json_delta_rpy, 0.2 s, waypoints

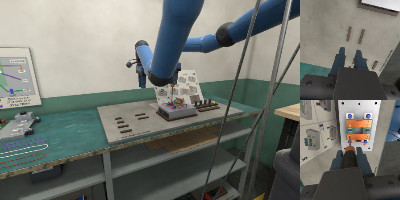R 620 155 228, 0 0 -100, -84 -54 0, 30. L 583 350 217, 7 1 -100, -91 -40 -7, 24. Base. Camera -311 332 386, 96 -3 -28, -3 -100 -1

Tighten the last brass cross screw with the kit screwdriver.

{"right": {"position": {"x": -1.0, "y": -0.4, "z": 8.6}, "rotation": {"roll": 0.4, "pitch": -0.3, "yaw": 14.5}, "grip": 0.22}, "left": {"position": {"x": 0.1, "y": 0.0, "z": -0.1}}, "base": {"forward": 0.2, "left": 0.0, "turn_left": 0.0}}
